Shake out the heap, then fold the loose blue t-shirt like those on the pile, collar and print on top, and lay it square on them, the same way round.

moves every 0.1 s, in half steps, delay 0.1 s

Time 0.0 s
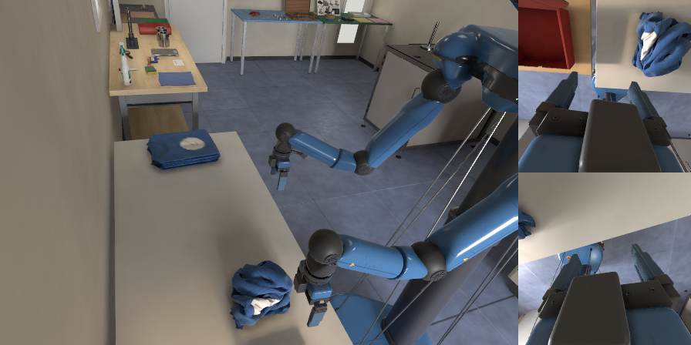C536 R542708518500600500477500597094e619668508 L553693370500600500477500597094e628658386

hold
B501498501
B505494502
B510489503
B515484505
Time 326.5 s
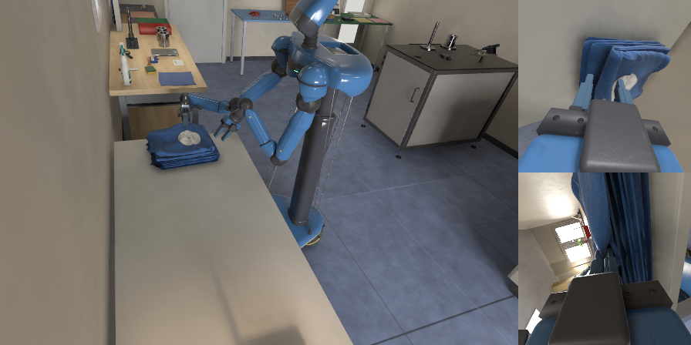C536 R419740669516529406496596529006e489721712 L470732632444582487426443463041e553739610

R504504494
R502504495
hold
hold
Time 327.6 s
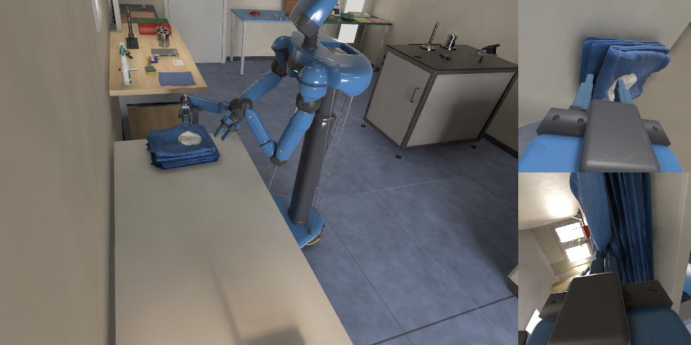C536 R420741667516529406496596528006e490721711 L470732632444582487426443463041e553739610

R501488497
R500490500
R501494502
R497496510
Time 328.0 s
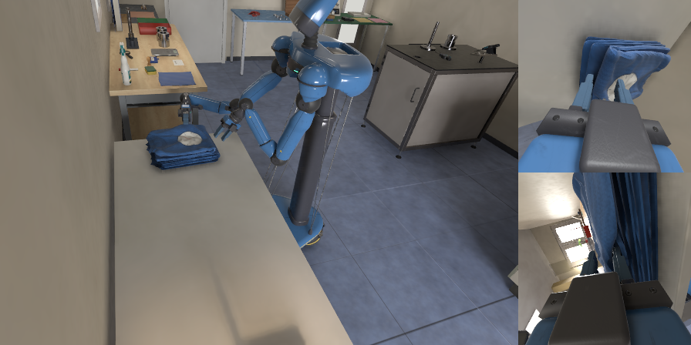C536 R420739666516529406496596529030e490722711 L470732632444582487426443463041e553739610

R497498514
R497500519
R496498521
R493496526
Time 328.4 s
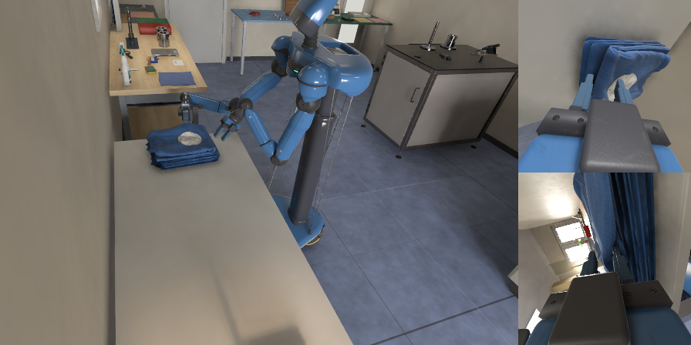C536 R419738669516529406496596528030e489721712 L470732632444582487426443463041e553739610

R493494531
R492490538
R491486542
R491480547
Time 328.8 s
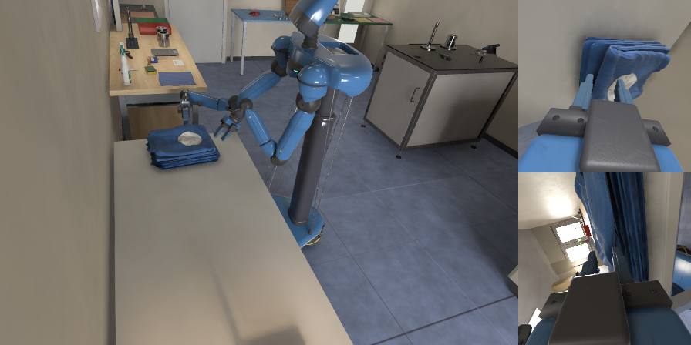C536 R418737676516529406496596528030e487718716 L470732632444582487426443463041e553739610

R493478546
R493482531
R497490514
hold
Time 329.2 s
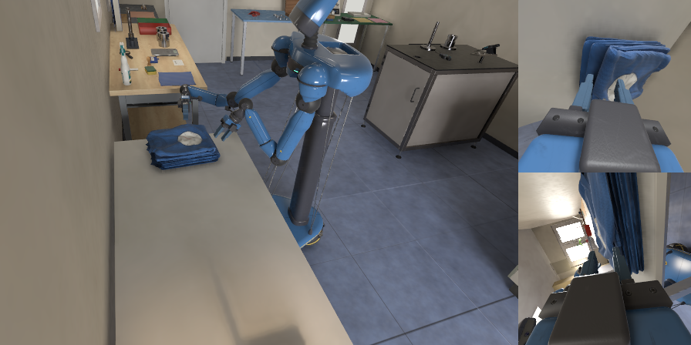C536 R416733685516529406496596528030e484715720 L470732632444582487426443463041e553739610

hold
R501498497497512503500 L497496497501500502460
R500498496496522506500 L490490496502500504500
R505496496495522504500 L484486492
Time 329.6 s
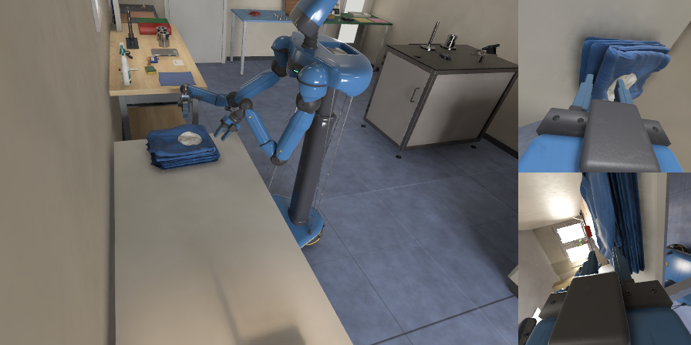C536 R416732686512528405496596528030e486716720 L469731631443581487427443463041e553739610

R505492496495518504500 L478482488499500503500
R503492492495516504500 L468480485
R503490490496514502500 L460480482
R504490488498512501500 L449484475502500499500
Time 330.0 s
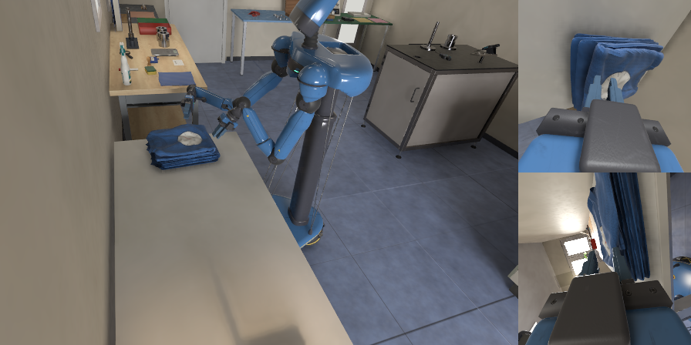C536 R417731684497525403497597525030e495724719 L464728629442580487428442463009e548738611

R505490485498512501500 L439490471503500497500
R506490483496510502500 L431494468502500495500
R508490482496508500500 L423498464503500492500
R507492480497508499500 L418500462503502492500
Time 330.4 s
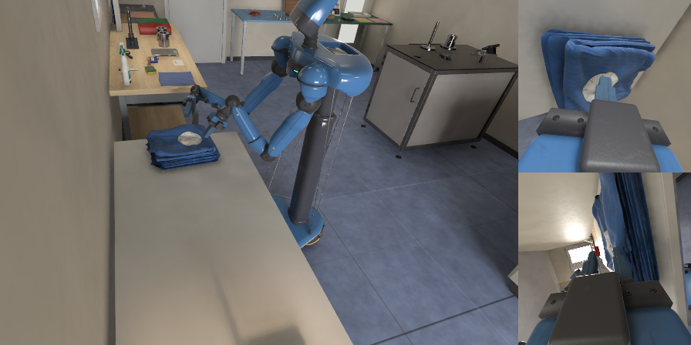C536 R417729681488524404498597524030e500728716 L451725623444582488426444462000e537734611

R505492481500508500500 L415500461504502490500
R506494478500504500500 L417500460505500487500
R507496475497500499500 L420500462505500487500
R508498473499498498500 L423502464504502490500
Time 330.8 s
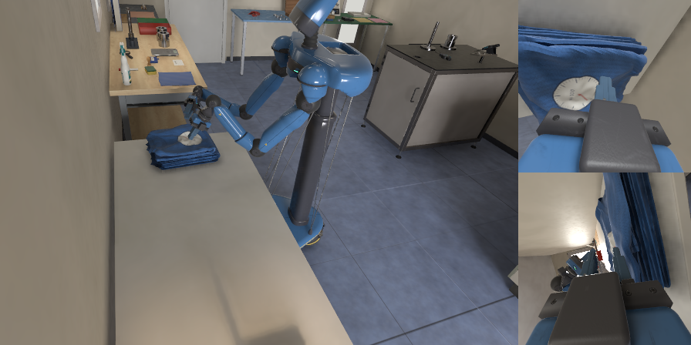C536 R419727677483523404500597524030e504731714 L432726614452587491421452460000e521726608

R508496471500496500500 L426506467504502490500
R509496468500494500500 L429510469506500489500
R511498468499494498500 L433514469506500489500
R509498468499496498500 L439518473505502491500
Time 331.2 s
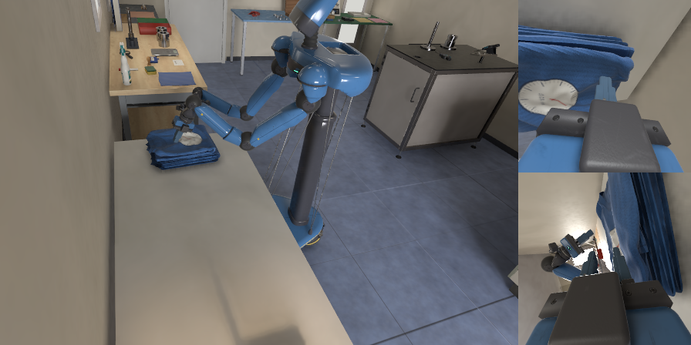C536 R421727670486523404500597523030e505732712 L415727607460592495417462459000e507714604

R509498470499496498500 L447520476505502491500
R510498472500494500500 L460522482505500491500
R507500475500494500500 L471522488504500494500
R504508479502496499500 L479524491505502496500
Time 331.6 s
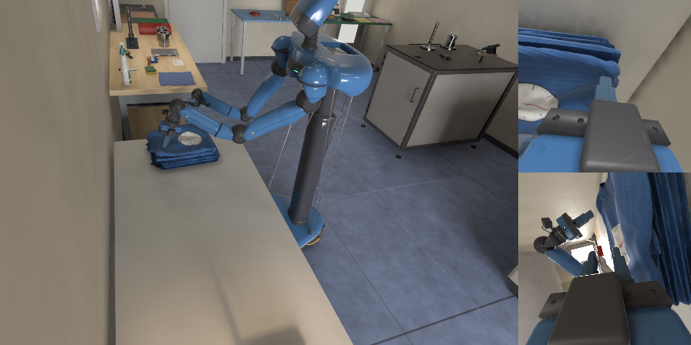C536 R422727663490523403500597523030e505732709 L403732601468595499414470458000e498703600

R504514483501496497500 L484524493505502496500
R504516488501496497500 L490520497503500497500
R503514490500494500500 L496518500501500497500
R501510493500494500500 L497514499501500497500
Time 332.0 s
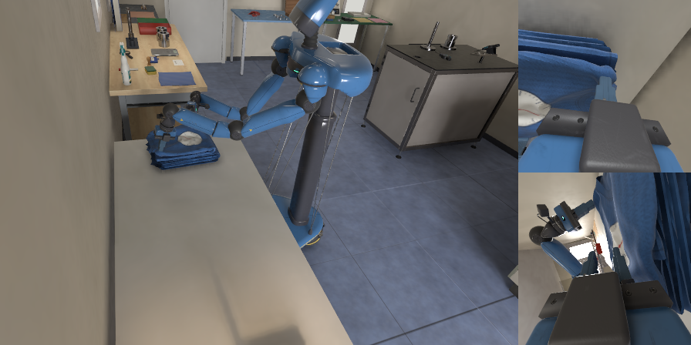C536 R423729659494524403501597524030e505732708 L400737600471596502413475458000e495698598

R502508495502496499500 L499510498501500497500
R501504497502498499500 L500504500
hold
hold
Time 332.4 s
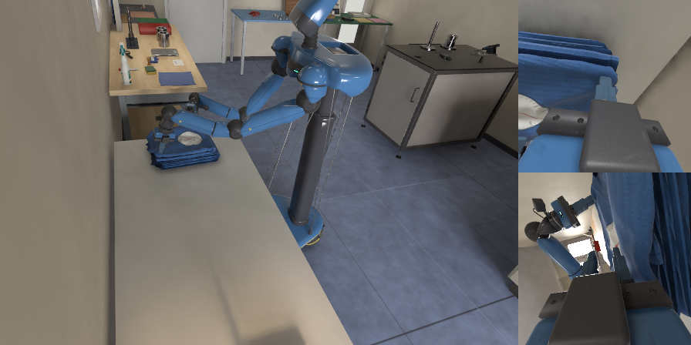C536 R423731658497524403500597524030e504731707 L399740599473596503412477458000e494696598

hold
hold
R500506500 L502506499
R502512499 L501512497
R502516499 L502514495
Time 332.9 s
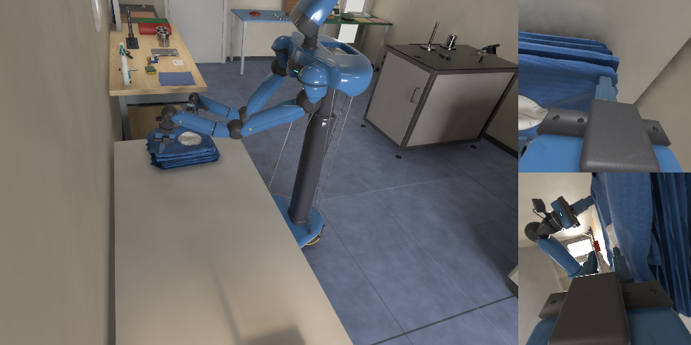C536 R423732658497524403500597524030e504731707 L399741599473596503412477458000e494697598

R500516500 L502514495
R500516500 L501514493
R500514500 L501512493
R500510500 L500510494
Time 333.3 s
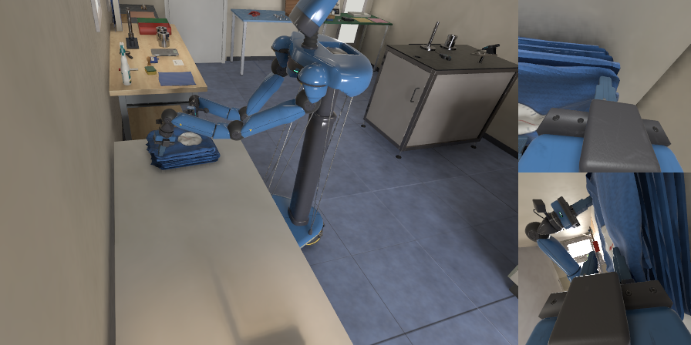C536 R423736658497524403500597524030e504731707 L400744598473596503412477458000e495698598

R500508500 L500508494
hold
R500502500
hold
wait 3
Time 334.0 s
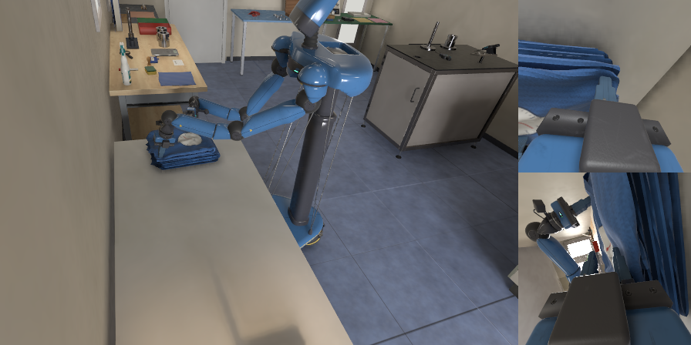C536 R423737658497524403500597524030e504732707 L400745597473596503412477458000e495698597

hold
R500496500500500500517 L501500497500500500540
R500490500 L501496497500500500540
R502484499 L499490498500500500540
R502480499 L499484498499500503540
R500476500 L500476500500500504540
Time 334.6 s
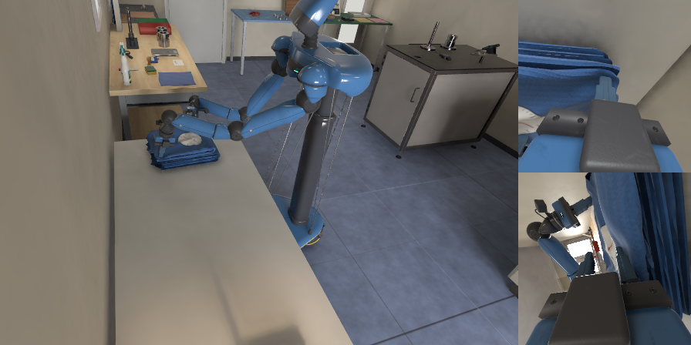C536 R423735658497524403500597524047e504732707 L400744597473596503412477458000e495698597

R499470503499500498500 L503472501498500505540
R498464505499502498500 L501464502495500509540
R497460508500506500500 L503460503496500510527
R495460513500508500500 L508452503495498513500
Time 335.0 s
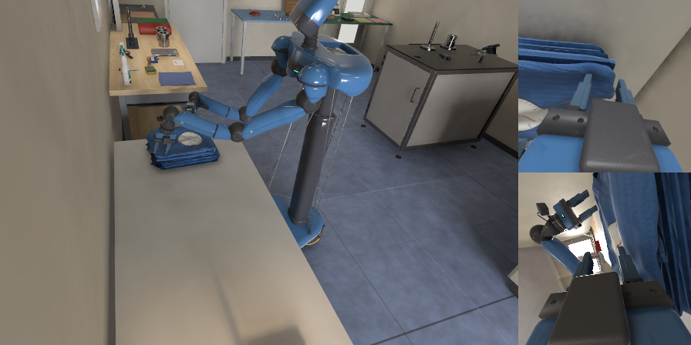C536 R423729659496524403501597524047e503731708 L400738597468595501413472459053e496700597

R495464519500508500500 L511448506491498515500
R494466522498510501500 L517450510492498516500
R493468525498512501500 L522452512492498516500
R493474525498510501500 L527458513493498514500
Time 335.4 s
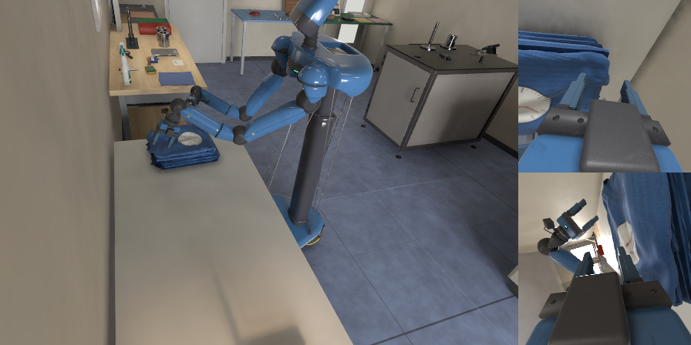C536 R422721663490524403503597524047e503731709 L402727599458590496418460459066e500706600

R493478525498508501500 L529464514495500513500
R494484522498508501500 L527472513494500511500
R494488517500506500500 L523478510495498509500
R495492515500504500500 L519484510495498509500
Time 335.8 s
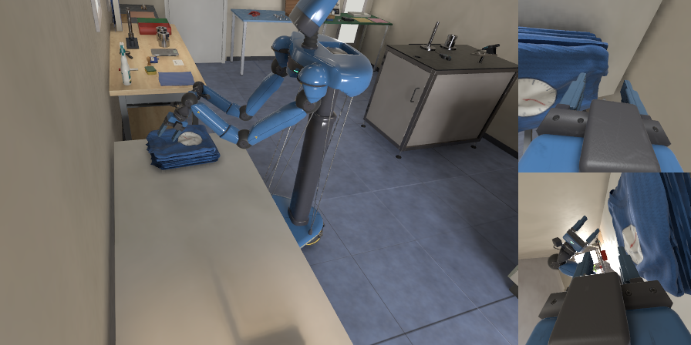C536 R420716668483523404504597522047e504731711 L408718601448585491423449461066e506712603

R497494510 L516490507496500506500
R500496504 L508494503499500503500
R501498502500502500500
R500500500 L500500500500500500500
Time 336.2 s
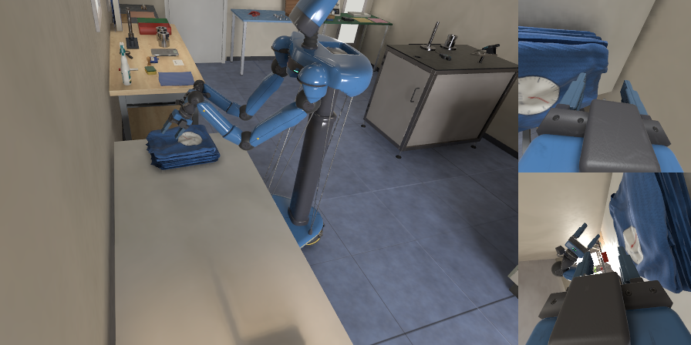C536 R420715670481523404504597522047e504731712 L412716603444582489426445462066e508715604

hold
R500498500500500500540 L502500499500500500528
R503498503500500500540 L505498502499500503500
R507496506500502500540 L510496504
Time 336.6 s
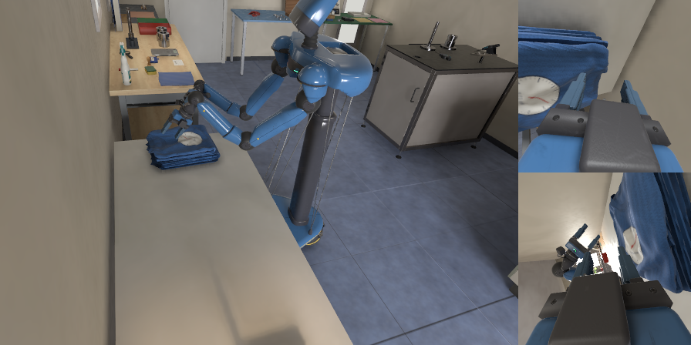C536 R420715670480523405505597522047e504731712 L412716603444582489426444462066e508715604

R510494509500504500540 L518496508499500503500
R511492511498504501540 L524494512498500505500
R515490515498504501533 L529492514498500505500
R518488518500506500500 L533492517498500505500
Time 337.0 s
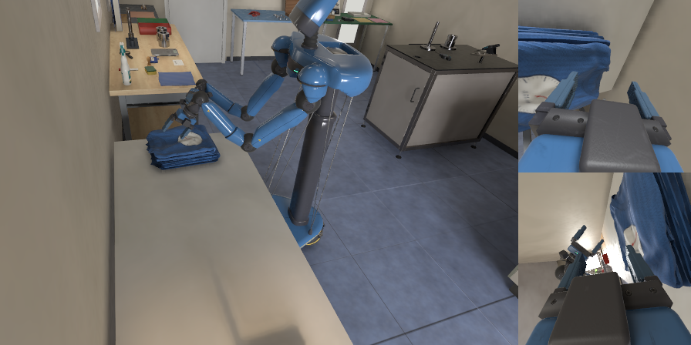C536 R422713673478522405505598522082e506732712 L416715605441580488428442463094e511718605

R518488518500506500500 L535492516
R518488517500506500500 L535492516497500503500
R515490515499506498500 L531494513498500505500
R512492513500504500500 L526496511
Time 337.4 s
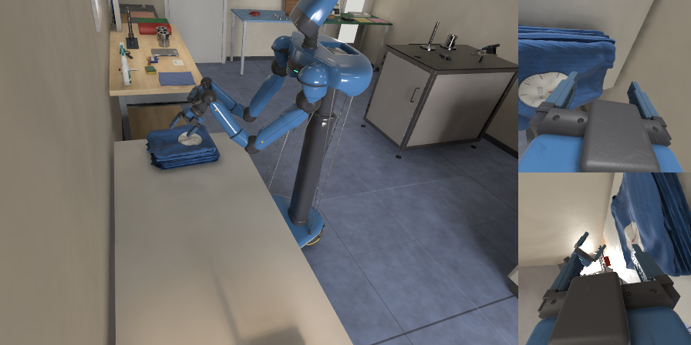C536 R426711677473522406506597521094e510734713 L424713608439578486430438464094e516722607

R510492509500502500500 L519496510499498503500
R507496506500502500500 L511496506499498503500
R504498505 L505498502499500503500
L503500501
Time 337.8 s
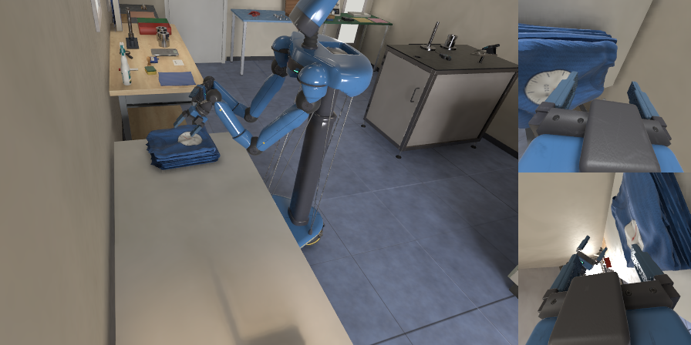C536 R427710679471522407507597521094e512735713 L427712610437576485432436464094e520724608

hold
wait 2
R500494500 L500494500
R500484500e502484499 L500484500e500484500
R500472500e502470499 L500472500e502472499
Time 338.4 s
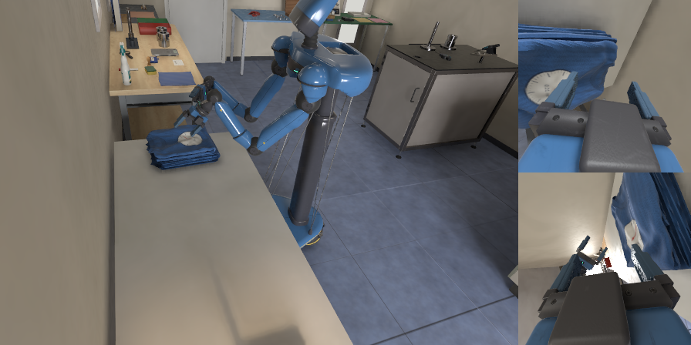C536 R427709679471522407507597521094e512735714 L427712610436576485432436464094e520725608

R502464499e502462499 L502464499e502462499
R502456499e500460500 L502456499e498458501
R502446499e496458502 L502446499e494454500
R500452500e498458501 L500452500e496456502
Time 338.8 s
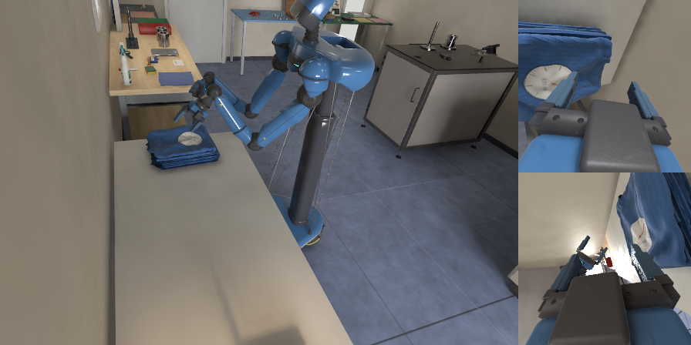C536 R428701679471522407507597521094e512727714 L427704610436576485432436464094e520717608

R500456500e500458500 L500456500e498458501
R500458500e500460500 L500458500e500458500
R500458500e500460500 L500458500e500460500
R500460500e502460499 L500460500e500460500
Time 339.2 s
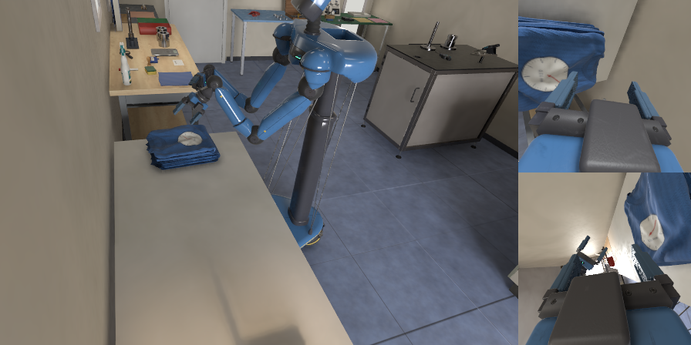C536 R428691679471522407507597521094e511717714 L427694610437576485432436464094e519707609

R500460500e502460499 L500460500e500460500
R500458500e502460499 L500460500e500460500
R500458500e500460500 L500458500e500460500
R500460500e502460499 L500460500e500460500
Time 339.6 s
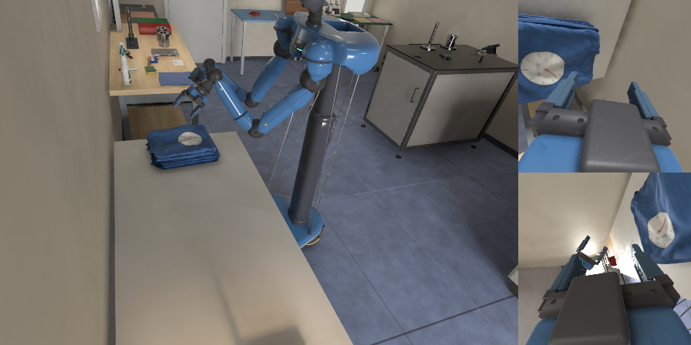C536 R427682679471522407507597521094e511708714 L427685610436576485432436464094e519698609

R502462499e502460499 L502462499e502460499
R502460499e502460499 L502460499e500460500
R500460500e502460499 L500458500e500460500
R500458500e500460500 L500458500e500458500
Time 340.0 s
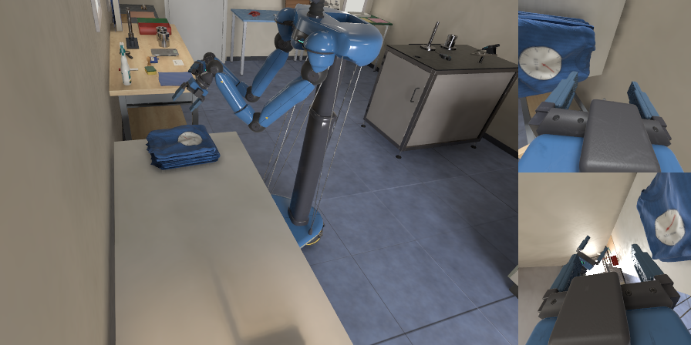C536 R428673679471522407507597521094e511699714 L427676610437576485432436464094e519689608

R500458500e500460500 L500458500e500460500
R500460500e502460499 L500460500e500460500
R500464500e504460498 L501464502e504462500
R503472501e508462499 L503472501e508466499
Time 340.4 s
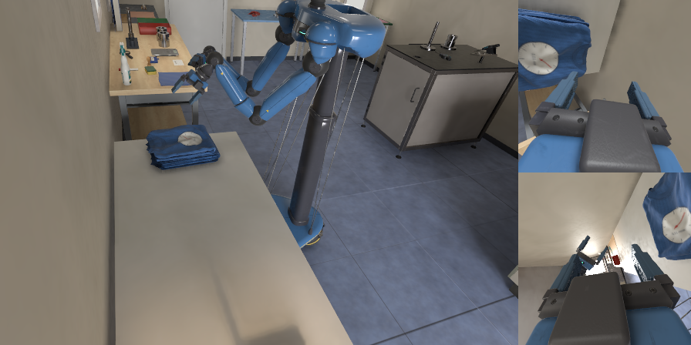C536 R427664679471522407507597521094e511690714 L427667610436576485432436464094e519680609

R503482501e506476500 L502482499e506478498
R500492500
hold
hold
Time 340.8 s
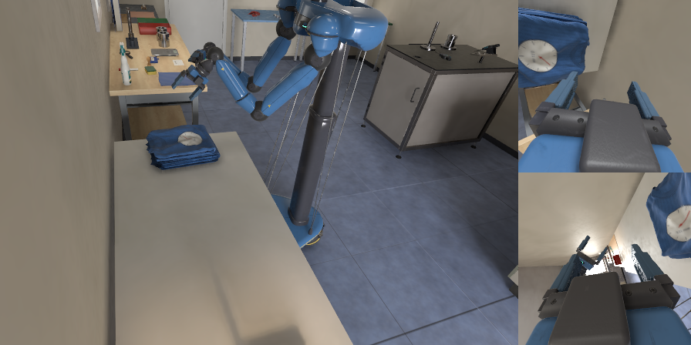C536 R428660679471522407507597521094e512685714 L428663610436576485432436464094e520675608

hold
hold
hold
hold
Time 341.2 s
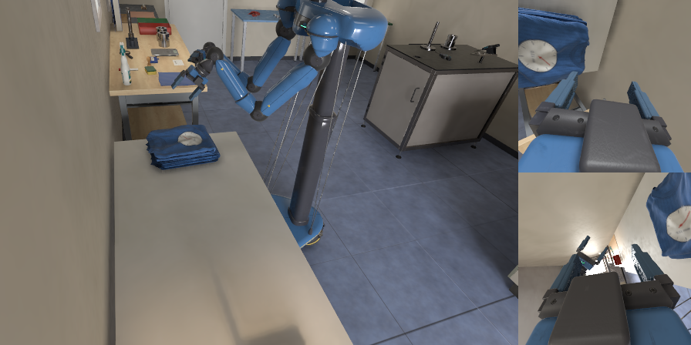C536 R427660679471522407507597521094e512685714 L427663610436576485432436464094e520675608

hold
hold
hold
hold
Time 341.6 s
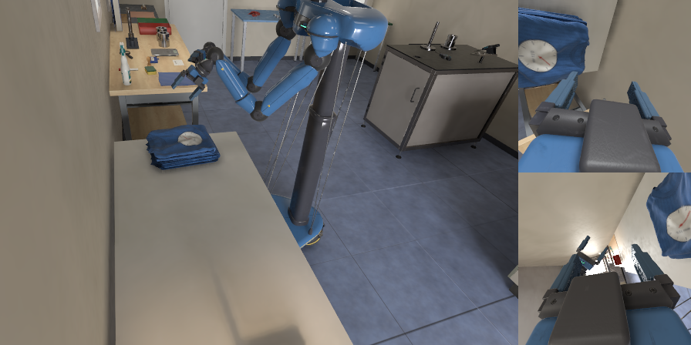C536 R427660679471522407507597521094e512685714 L427663610436576485432436464094e520675608

hold
hold
hold
hold
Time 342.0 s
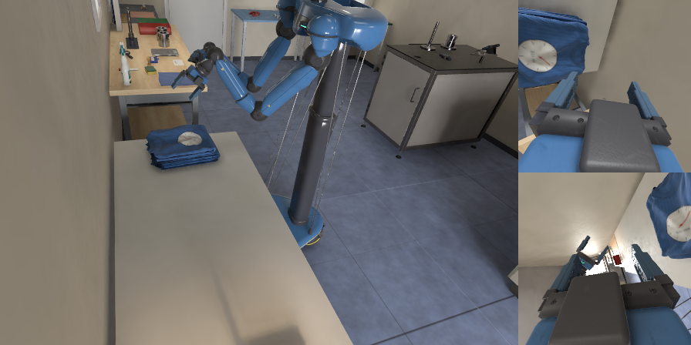C536 R427660679471522407507597521094e512685714 L427663610436576485432436464094e520675608

done
